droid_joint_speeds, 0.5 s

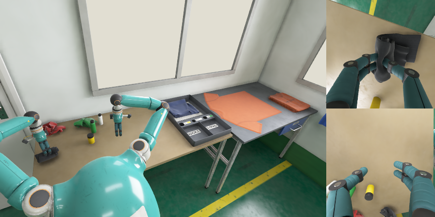R joints 127 93 -58 128 122 -104 -82, 370 -241 952, -1 0 -100, -89 46 1, 59, tips 0 -39 145, 12 37 147, -12 38 147. L joints 149 61 -114 87 -49 85 50, 521 164 869, -25 -3 -97, 96 9 -25, 7, tips 0 12 144, 12 -12 146, -12 -13 146. Torso joints 301. Base. Camera -448 132 1727, 62 -56 -55, -63 -77 8

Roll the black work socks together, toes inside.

[0.00, 0.00, 0.00, 0.00, 0.00, 0.00, 0.00, 0.52, 0.000, 0.000, 0.000, 0.000, 0.000, 0.000, 0.000, 0.000, 0.000, -0.24, -0.30, 0.05, -0.75, 0.24, 0.48, -0.35, 1.00, 0.000, 0.000, 0.000, 0.000, 0.000, 0.000, 0.000, 0.000, 0.000, 0.000, 0.000, 0.000, 0.000]
